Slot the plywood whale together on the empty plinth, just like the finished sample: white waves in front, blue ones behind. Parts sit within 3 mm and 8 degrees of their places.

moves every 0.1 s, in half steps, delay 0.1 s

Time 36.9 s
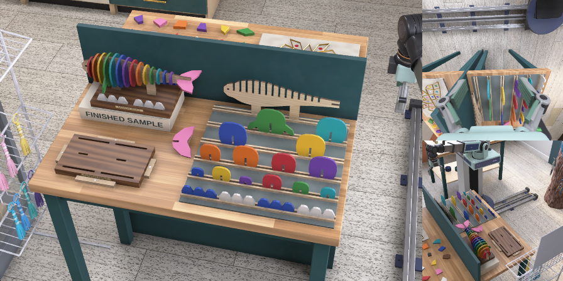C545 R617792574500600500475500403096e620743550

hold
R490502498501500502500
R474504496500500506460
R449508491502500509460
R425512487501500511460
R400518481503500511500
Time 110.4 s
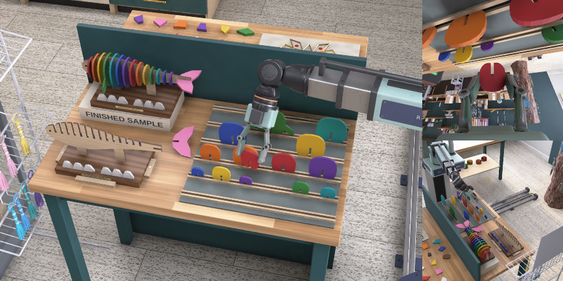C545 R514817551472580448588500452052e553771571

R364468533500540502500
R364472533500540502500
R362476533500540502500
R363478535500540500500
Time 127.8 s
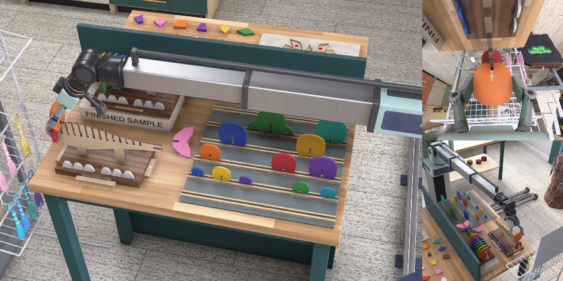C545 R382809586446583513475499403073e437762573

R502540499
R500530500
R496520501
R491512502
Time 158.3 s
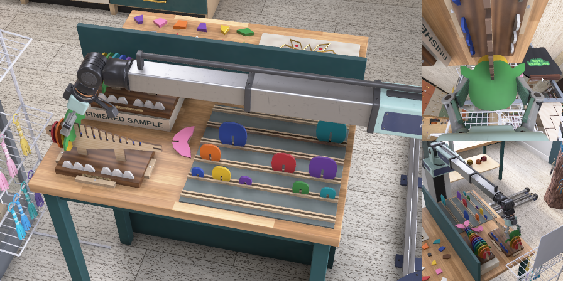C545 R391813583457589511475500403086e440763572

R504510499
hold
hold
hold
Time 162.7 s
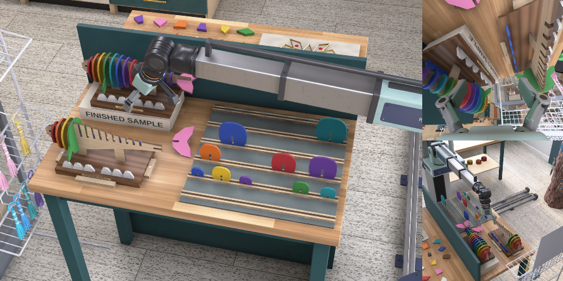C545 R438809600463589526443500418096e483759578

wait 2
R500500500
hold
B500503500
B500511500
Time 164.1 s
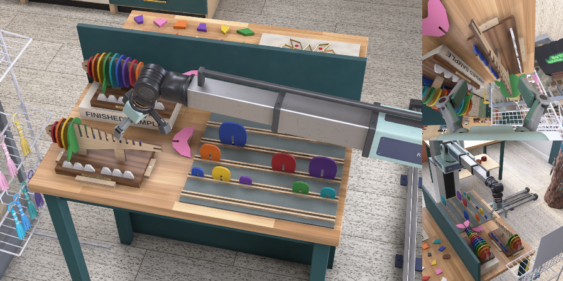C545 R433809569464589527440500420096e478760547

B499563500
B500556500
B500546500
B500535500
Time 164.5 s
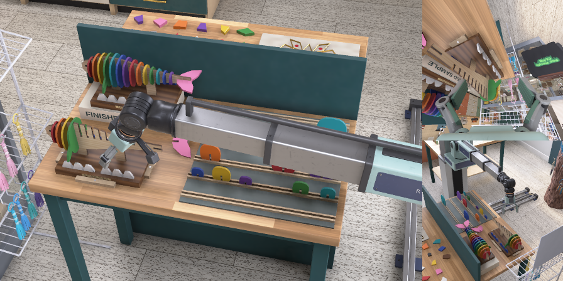C545 R427809544464589527440500420096e472760521

B500523500
B500511500
hold
hold
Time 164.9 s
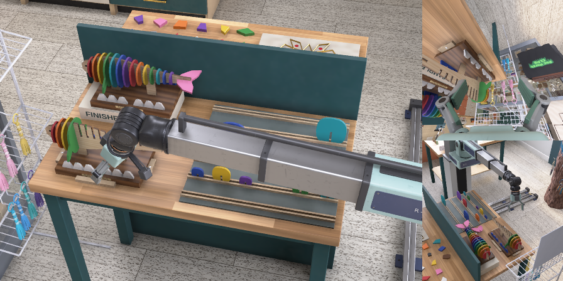C545 R424809534464589527440500420096e469760511

hold
hold
hold
R515500506500508500500
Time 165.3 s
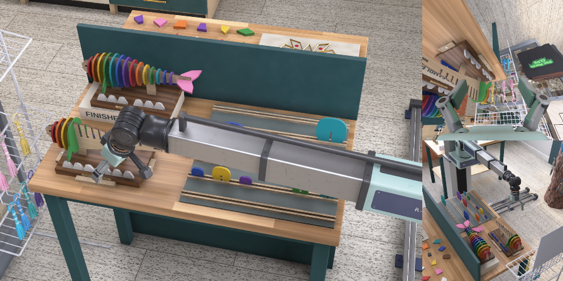C545 R425809534464589527440500420096e469760511

R532500512500518500500
R560500524500526500500
R585502532500528500500
R607502542500528500500
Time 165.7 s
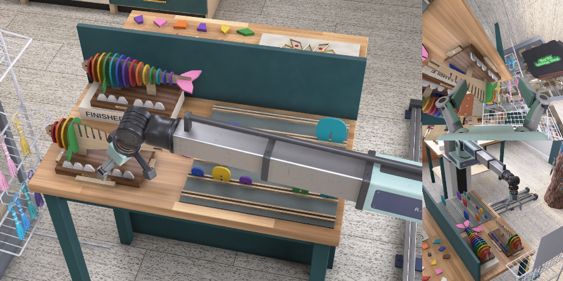C545 R430809536467589530432500426096e472760511

R624502546500528500500
R632502548500528500500
R636502551500528500500
R636502551500528500500
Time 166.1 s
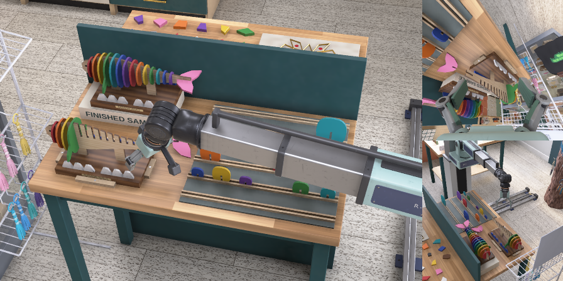C545 R448809543471589535423500436096e487760514

R634502550500530500500
R634502550500530498500
R636502551500528498500
R636502551500528498500
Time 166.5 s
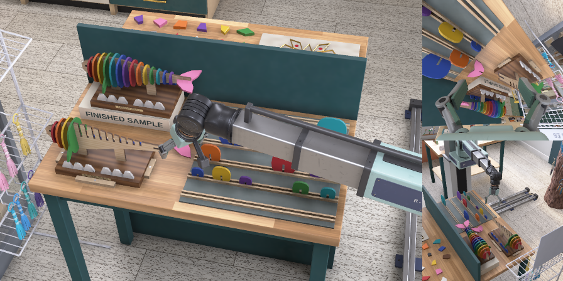C545 R473810552478589539412500452096e506760519

R636502551500528500500
R636502551500528500500
R636504551500528500500
R636502551500530498500
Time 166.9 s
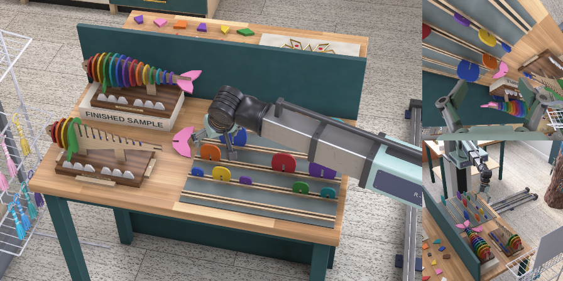C545 R492810559483589542407499464096e523761524

R634502549500530498500
R634502550500530498500
R636502551502528500500
R636502551502528500500
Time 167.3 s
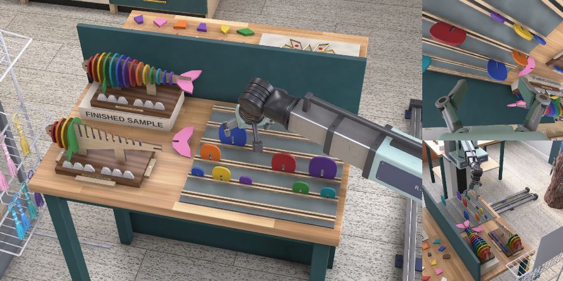C545 R517810569492589544402500482096e540761529

R636502549500528500500
R636502549500528498500
R636502551500528498500
R636502551500528498500
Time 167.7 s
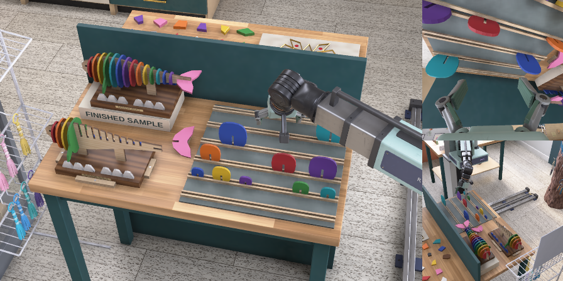C545 R537811576498589545400499496096e557762534

R634502549500528500500
R634504549500530500500
R632508548500528500500
R617520544500524498500
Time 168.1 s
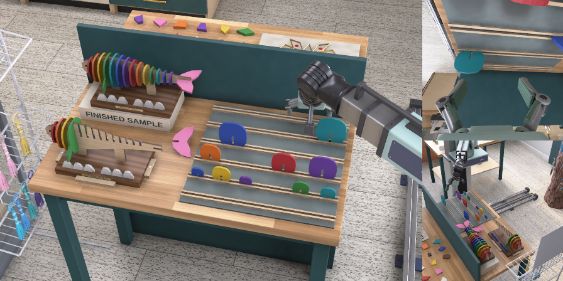C545 R562811585506589545401499514096e573762540

R596530535500518498500
R562538522500512498500
R532538512
R511530505
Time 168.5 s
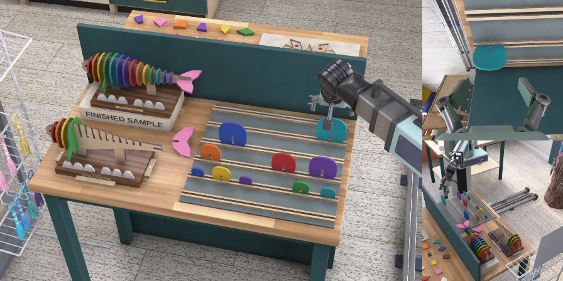C545 R577816591511589544403500524096e585765545

R502520500
hold
hold
hold
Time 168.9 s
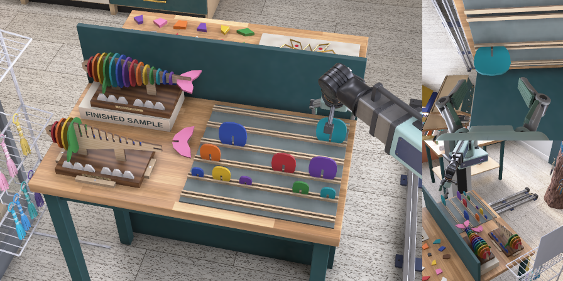C545 R578819591511589544403500525096e586769545

R500516500
R500532500
R500554500
R500568500
R500574500
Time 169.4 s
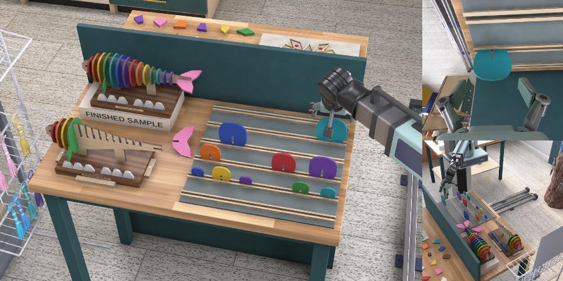C545 R578824591511589544403500525096e586772545

R500572500
R500558500
R500542500
hold
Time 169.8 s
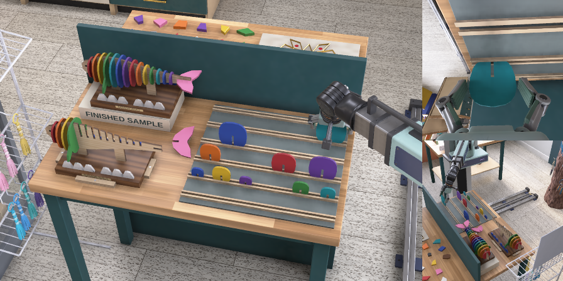C545 R578834591511589544403500525096e586782546

R500510500
hold
R500502500500500500460
R500500500500500500460
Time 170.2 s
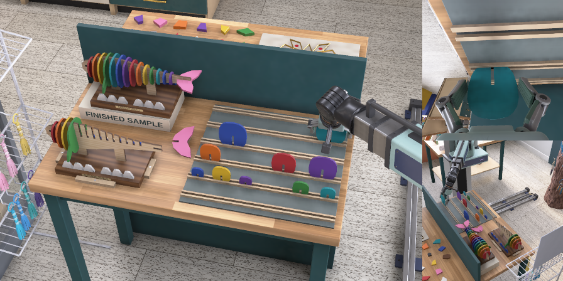C545 R578838591511589544403500525096e586784546

R500500500500500500460
hold
R500500498500500500460
R500500500500500500490
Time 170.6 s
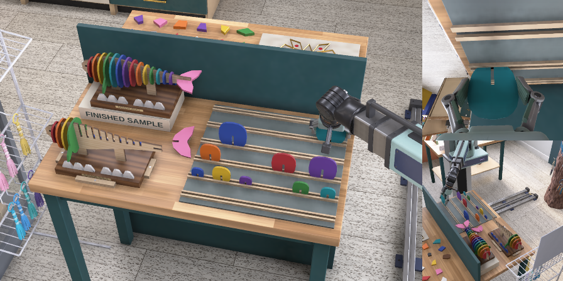C545 R578838591511589544403500525087e586784546

R500500500500500500490
R500500500500500500490
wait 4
R500486500
R498468500
R486440498500490500500
R469420498500480500500
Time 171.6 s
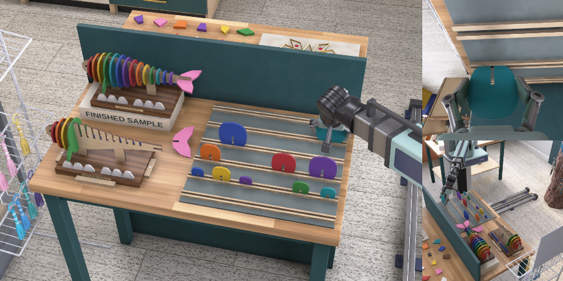C545 R578836591511589544403500525087e586783545

R441412497500472500500
R412414496500468500500
R387426496500466500500
R375438495500466500500
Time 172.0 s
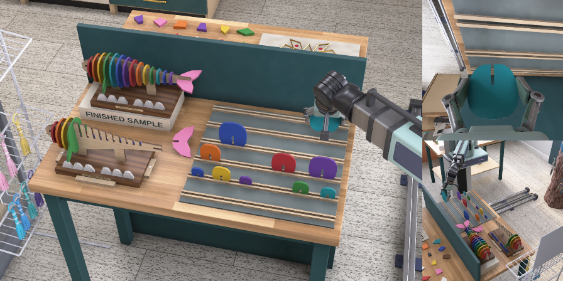C545 R570823590506589545401500512087e582772545

R367452495500466500500
R364462492500466502500
R362470492500466502500
R361474494501466502500
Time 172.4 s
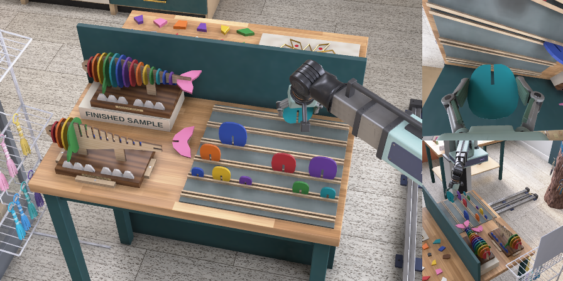C545 R549814590497589545400501493087e567764545

R359478493500466500500
R359482493500466500500
R359482493500466500500
R359482493500466502500
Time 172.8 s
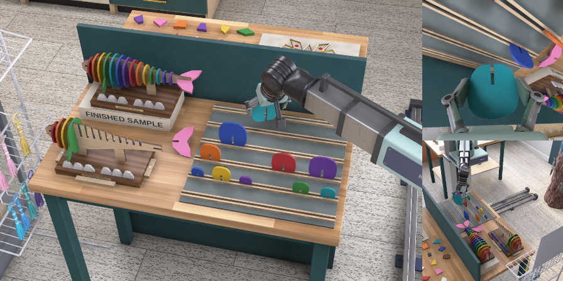C545 R526810589489589544404501474087e551761547

R360482491500466502500
R359482493500468502500
R358482491500468500500
R359480493500466500500
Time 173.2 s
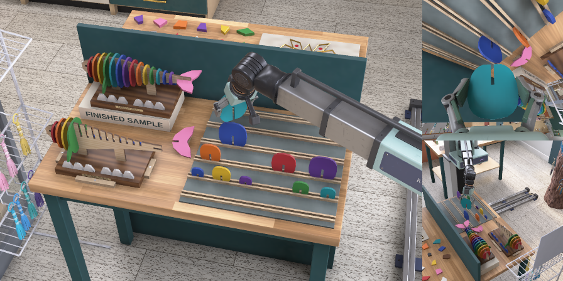C545 R503807587480589540410500456087e533758549

R360482491500466500500
R359482493500466502500
R360482491500466502500
R359482493500466500500
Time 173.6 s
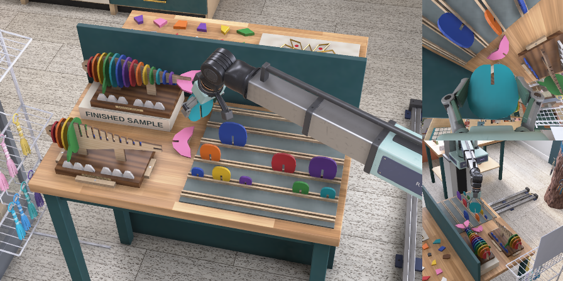C545 R480804586473589536420500440087e515755551

R360482491500466500500
R360482491500466500500
R360482491500466502500
R360480491501466502500
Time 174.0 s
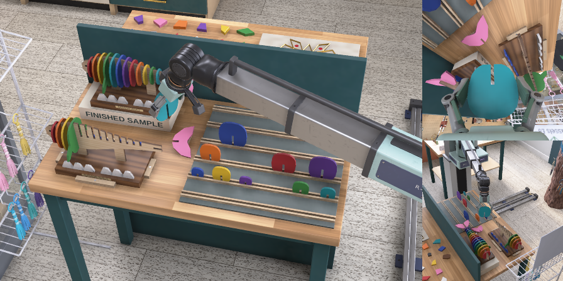C545 R456801585467589530433500425087e496753554

R360480491500468502500
R359482493500468500500
R359482493500466500500
R360482491500466500500
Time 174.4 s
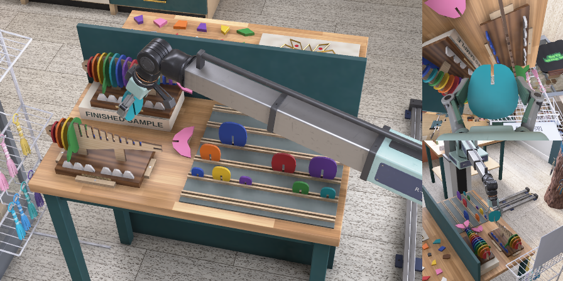C545 R433798584461589523449500414087e477750558

R362482492500466502500
R364486492500468502500
R376500493500472502500
R396516494500480500500
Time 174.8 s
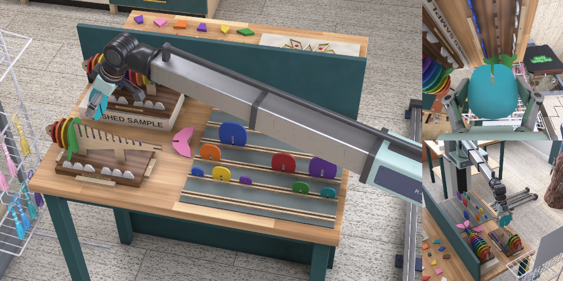C545 R413796583458589516464500407087e456747562

R433530495500488500500
R466534497
R488528499
R498518500
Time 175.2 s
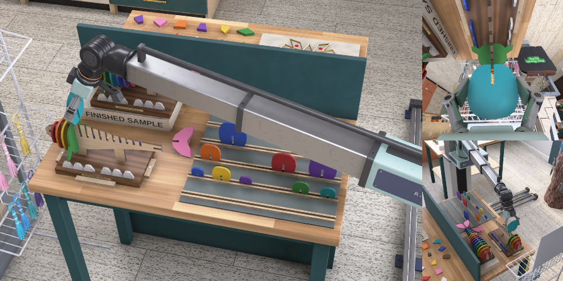C545 R396799582457589511475500403087e443750564

hold
hold
R500500500
hold
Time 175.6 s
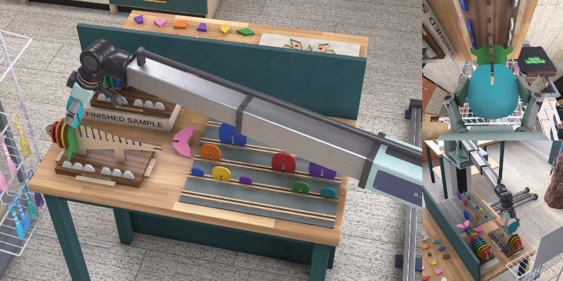C545 R396801582456589511475500403087e443752564

hold
R502506500501500502500
R501512502
R501526502501500504500
R502538500
R500550500
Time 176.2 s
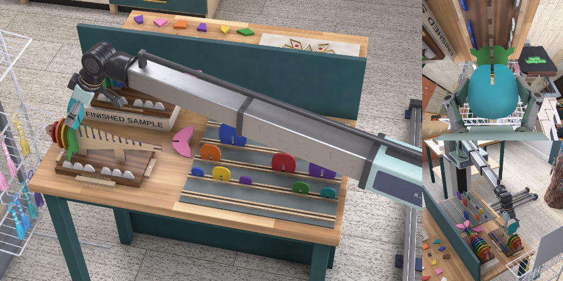C545 R396803582455589512475500403087e444754563

R500556500
R500558500
R498550500
R498540500
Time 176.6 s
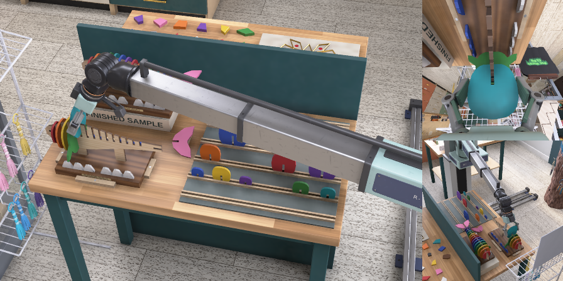C545 R396812582454588512475500403087e444762563

R500530500
R504518499
R507510498
R502508500
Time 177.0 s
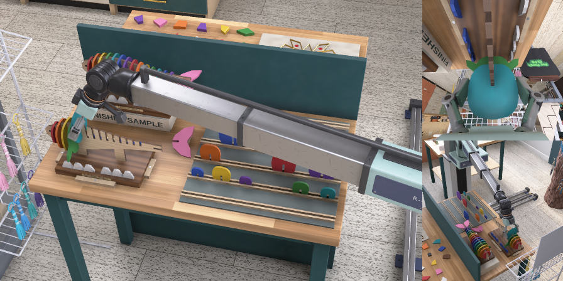C545 R396816582454588512475500403087e444766563

R498508501
R496508501
hold
hold
